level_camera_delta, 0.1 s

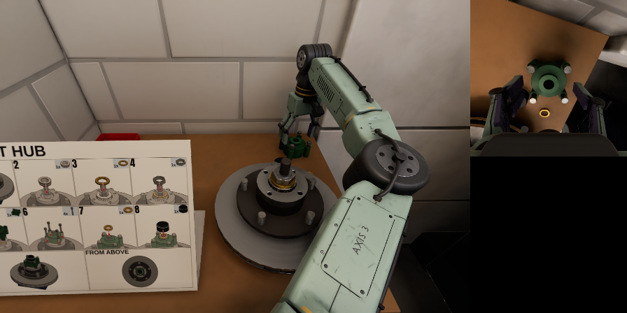R 206 418 603, 0 100 0, 96 0 28, 88. Base. Camera 489, 0 64 76, 100 0 0

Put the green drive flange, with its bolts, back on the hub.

R500520500500499500500 B500500500
